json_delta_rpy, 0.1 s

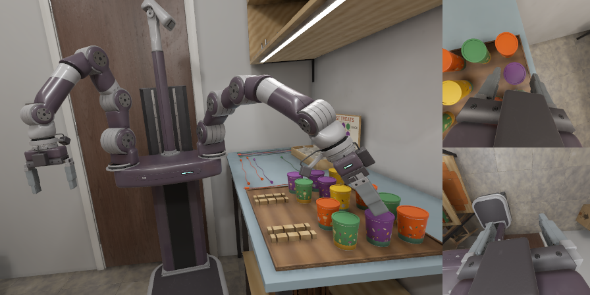R 275 -340 129, 0 0 -100, 0 -100 0, 94. L 621 474 105, 29 45 -85, 84 -54 1, 65. Base. Camera 1031 80 347, -97 15 -20, 17 98 -8

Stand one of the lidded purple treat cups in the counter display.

{"left": {"position": {"x": -0.2, "y": -0.2, "z": -4.6}}}
